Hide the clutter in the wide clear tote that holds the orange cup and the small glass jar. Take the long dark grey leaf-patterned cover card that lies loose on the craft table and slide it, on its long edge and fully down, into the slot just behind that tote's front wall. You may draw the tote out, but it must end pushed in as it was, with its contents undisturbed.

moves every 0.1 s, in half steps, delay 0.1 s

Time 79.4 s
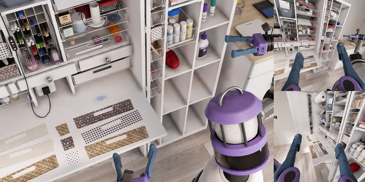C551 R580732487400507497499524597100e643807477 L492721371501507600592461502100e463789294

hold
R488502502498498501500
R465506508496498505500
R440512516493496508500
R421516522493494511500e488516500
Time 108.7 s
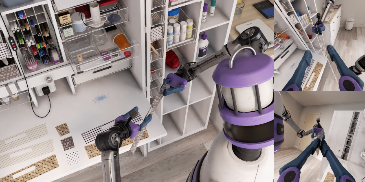C551 R519775467446465424418500558000e611744505 L498775439553537576582500443043e481784325

L479508459e498506464
L487506473e499504478
L494502490
hold
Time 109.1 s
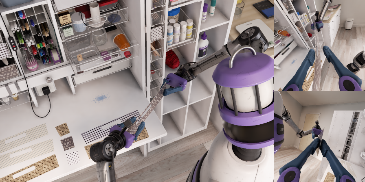C551 R519775467446465424418500558000e610744505 L494776431553537576582500443024e480786317

hold
L500500500498500501476
hold
hold
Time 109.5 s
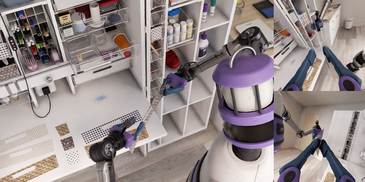C551 R519775467446465424418500558000e610744505 L494776431553538576582500443005e480785317

hold
hold
hold
R500500500500500500524
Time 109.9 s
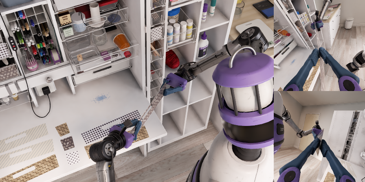C551 R519775467446465424418500558000e611744505 L494776431553538576582500443000e480785317

hold
hold
hold
hold
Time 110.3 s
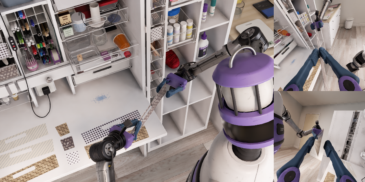C551 R519775467446465424418500558030e611744505 L494776431553538576582500443000e480785317

hold
R499498498503500498506
R498496497509500495500
R494492494516500488500
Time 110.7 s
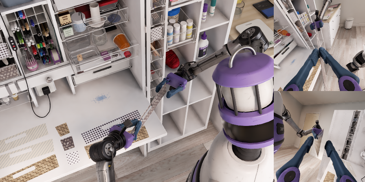C551 R518775467446467423418500558036e611743505 L494776432553538576582500443000e480785317

R491490489523500484500
R492486486528500480500
R490486487529500479500
R490488487529500479500
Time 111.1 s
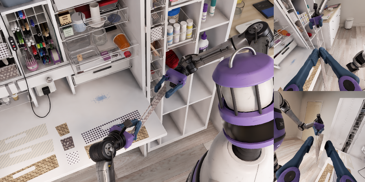C551 R517772464443489419418500558036e615737505 L494776431553538576582500443000e480785317

R488490484529500479500
R487492482532500480500
R487494482532500480500
R488496484529500479500
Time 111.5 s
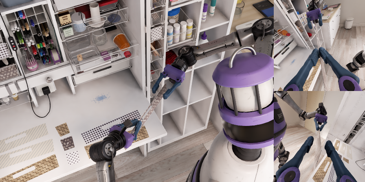C551 R514770460443517419418500558036e619731503 L494776431553538576582500443000e480785317

R488498484529500479500
R486500480529500479500
R485502478529500479500
R485502478531500478500
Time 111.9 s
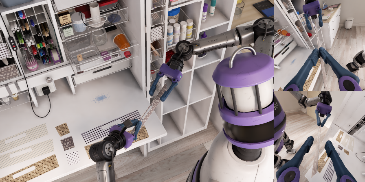C551 R511770456449547428418500557036e617731504 L494776431553538576582500443000e480785317

R486502480531500478500
R486502480529500479500
R486504480529500479500
R485506481531500478500e425530513
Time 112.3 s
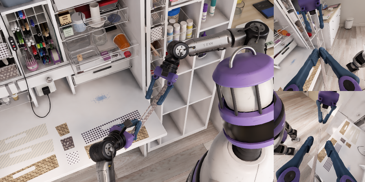C551 R508770451458567439418500557036e610737506 L494776431553538576582500443000e480785317

R483506478531500478500e408526508
R480504472531502478484
R480508470531502478500
R481508471530500480500
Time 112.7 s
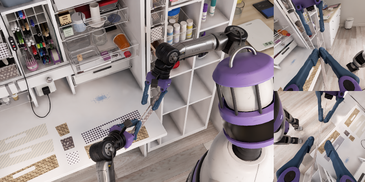C551 R504771446471586458418500557024e591744508 L494776432553538576582500443000e480785317

R480508472529500481500
R484508477523500484500
R488504484518500487500
R494502490511500491500
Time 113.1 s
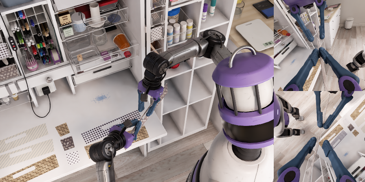C551 R500773441483595476418500557020e569745505 L493776431553538576582500443000e480785317

hold
hold
hold
R500500500500500500480
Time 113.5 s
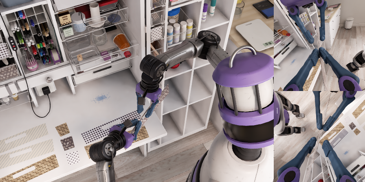C551 R500773440485597479418500558020e563745504 L494776431553538576582500443000e480785317

hold
hold
hold
hold
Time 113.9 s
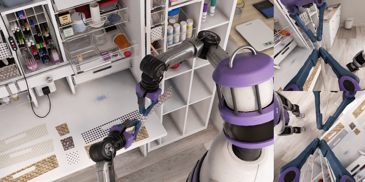C551 R499773440485597479418500558000e563745504 L494776431553538576582500443000e480785317

hold
hold
hold
L502500499502500499540
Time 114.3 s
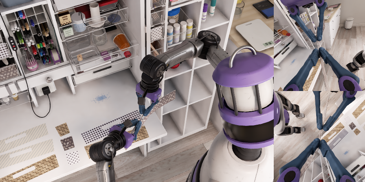C551 R500773440485597479418500558000e563745504 L493776431553538576582500443000e480785317

L502500499502500499540
L500500500500500500540
L498500501500500500526
hold
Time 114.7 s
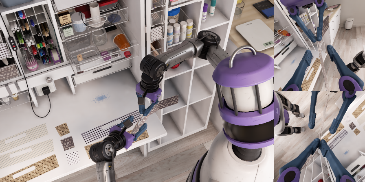C551 R499773440485597479418500558000e563745503 L494776431553537576582500443046e480786316

hold
hold
hold
L497494495
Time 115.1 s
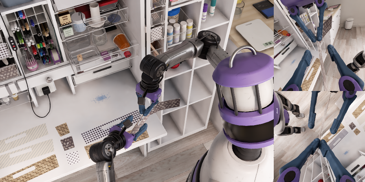C551 R499773440485597479418500558000e563745504 L494776431553537576582500443050e480786317

L488486484
R494496510498502501500 L478474469
R485492527497506502500 L471464457
R476486546498512504500 L469458453
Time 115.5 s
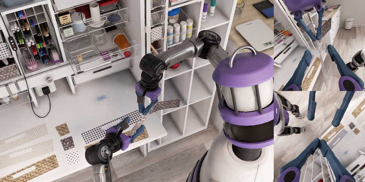C551 R499773442484596478419500559000e564745504 L490772427553537576582500443050e479784314

R465478564496518505500 L467458454
R459474574496520505500 L472464458
R459474578497520506500 L478474469
R458474579497520506500 L487484482
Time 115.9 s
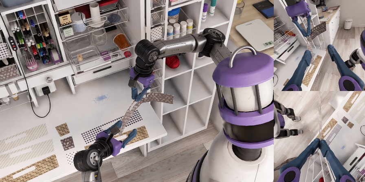C551 R491768456479595478427500569000e568743505 L483763417553537577582500443050e475780307

R457474578495520507500
R457474578495520507500
R459474578497520506500 L500500500
R459474578497522506500
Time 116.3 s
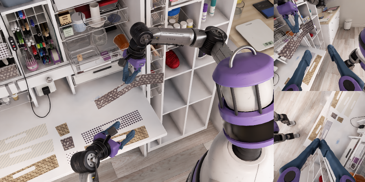C551 R481762474471593478439500579000e569742506 L482762415553537576582500443050e474779306

R457474578497522506500
R458476577497520506500
R458480577495522507500
R463484572496518505500
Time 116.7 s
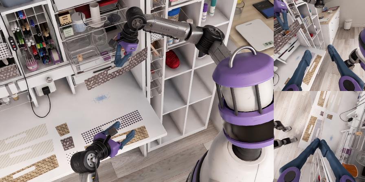C551 R472757491463591479452501588000e566740505 L482762415553537576582500443050e474779306

R468490564
R469494559501502502500
R471498558
R471502558500502500500
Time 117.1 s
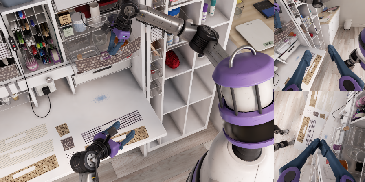C551 R465755506461590480457502590000e560737503 L482762415553537576582500443050e474779306

R472504555
R477504548
R482504538
R486504531
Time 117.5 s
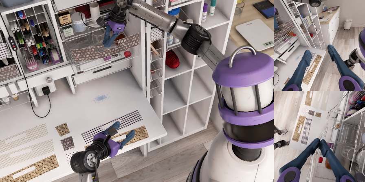C551 R460755517461590479458503591000e551734499 L482762415553537576582500443050e474779306

R485502529500500500500
R485502529
R485504527
R490504519
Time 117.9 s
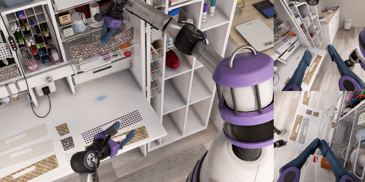C551 R456756524461590479458503591000e544729495 L482762415553537576582500443050e474779306

R496500509
hold
hold
hold
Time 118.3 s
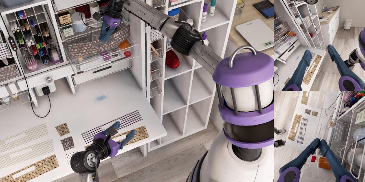C551 R456756526461590479458503591000e540727492 L482762415553537576582500443050e474779306

R500510500
R502520499
R501524497
R501524497
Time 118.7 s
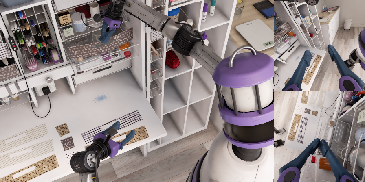C551 R456759526461590479458503591000e541729493 L482762415553537576582500443050e474779306

R502518495503500501500
R503512494
R504508495504500502500
R503508494504498502500
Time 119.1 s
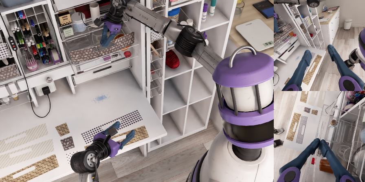C551 R456763524460590482458500591000e546734496 L482762415553537576582500443050e474779306

R502508492504498502500
R502508492504500502500
R505508493504500502500
R505508493503500501500
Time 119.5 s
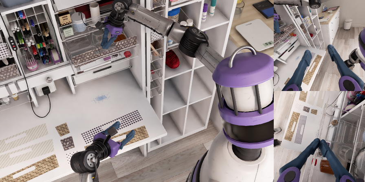C551 R457764523459590484458497591000e549736498 L482762415553537576582500443050e474779306

hold
hold
hold
R500502500
R500506500
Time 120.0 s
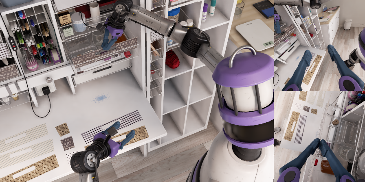C551 R457765522459590485458496591000e550737499 L482762415553537576582500443050e474779306

R498510501
R498510501
R500510500
R500510500503500501500
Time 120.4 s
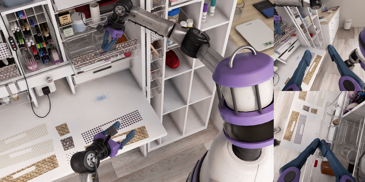C551 R457767522459590485458496591000e551738499 L482762415553537576582500443050e474779306

R500510500
R500510500500500500500
R500510500
R500510500
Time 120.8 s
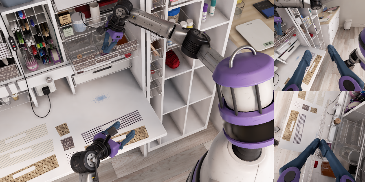C551 R457770522459590485458495591000e551739499 L482762415553537576582500443050e474779306

R500510500
R500510500
R498510501
R499510503
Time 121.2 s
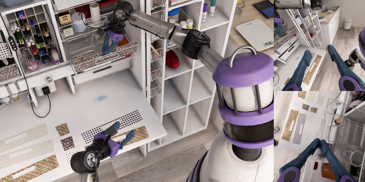C551 R457772522459590485458495591000e551740499 L482762415553537576582500443050e474779306

R500510500
R500510500
R500506500
hold
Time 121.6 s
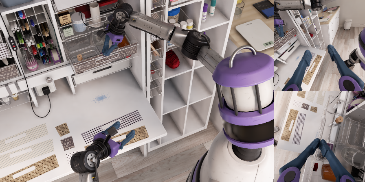C551 R457774522459590485458495591000e551741499 L482762415553537576582500443050e474779306

R500500500
hold
hold
R500500500500500500510
R500500500500500500508
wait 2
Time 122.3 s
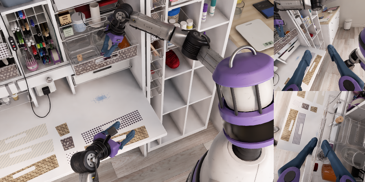C551 R457774522459590485458495591015e552741499 L482762415553537576582500443050e474779306

R501494497
R504484491503500501500
R507480484508504502500
R513488479518508504500
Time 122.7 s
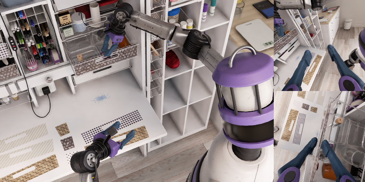C551 R458771520458590489459492591014e554741500 L482762415553537576582500443050e474779306

R515502473525510504500
R513510474530510504500
R509516479531510506500
R506524487531512506500
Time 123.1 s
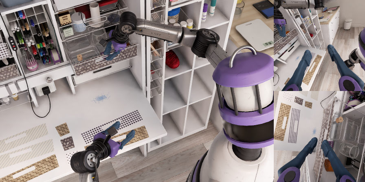C551 R460772516455589509466473590014e562742503 L482762415553537576582500443050e474779306

R502532496532512505500
R499538503532512505500
R498540504531512506500
R498540504531510506500
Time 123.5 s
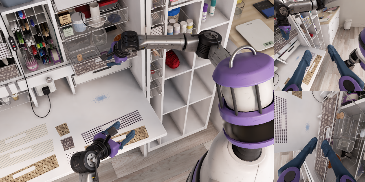C551 R461780515454581535476450583014e565745504 L482762415553537576582500443050e474779306

R498540504532510505500
R498538504531512506500
R499532503525510504500
R498522501520506503500
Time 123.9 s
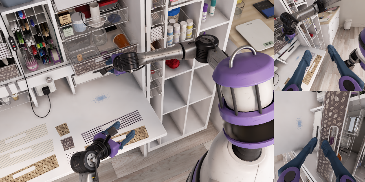C551 R460788516455569556485431571014e564750503 L482762415553537576582500443050e474779306

R498512501513504502500
R500506500
hold
hold
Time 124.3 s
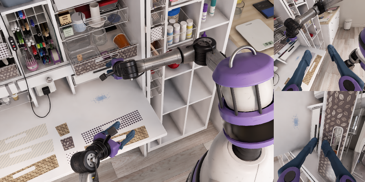C551 R460791516455564563487426566014e562752502 L482762415553537576582500443050e474779306

R497500511500502500500
R491500521e493492499
R487500526500502500500
R484498532
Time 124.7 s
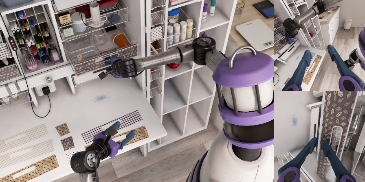C551 R459791519456564563488426566014e561751502 L482762415553537576582500443050e474779306

R482500540
R481500548
R481502548
R479502549
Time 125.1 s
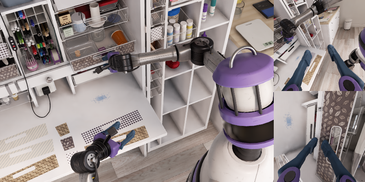C551 R455790527456564563488426566013e559751501 L483762415553537576582500443050e474779306

R480502546
R482502545
R483502539
R486502536
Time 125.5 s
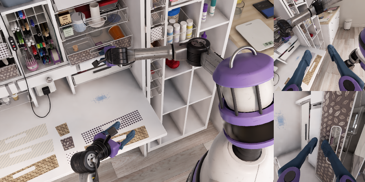C551 R451790536456564563488426566013e555750499 L483762415553537576582500443050e474779306

R487502533
R487502530
R491502524
R490502519
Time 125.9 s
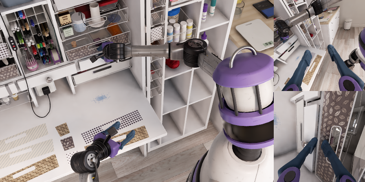C551 R448790543456564563488426566014e552750498 L482762415553537576582500443050e474779306

R492502514
R495502512
R496502509
R497502506
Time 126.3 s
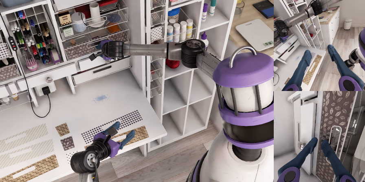C551 R447790545456564563488426566014e550750496 L482762415553537576582500443050e474779306

R498502504
hold
hold
hold
R508498482
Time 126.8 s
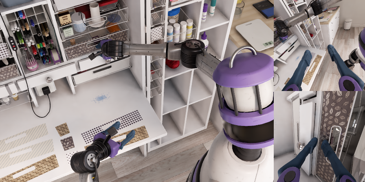C551 R446790546456564564488426566014e549750496 L483762415553537576582500443050e474779306

R517494461500500500540
R526482444500500500540
R530470432500500500540
R532464427500500500540
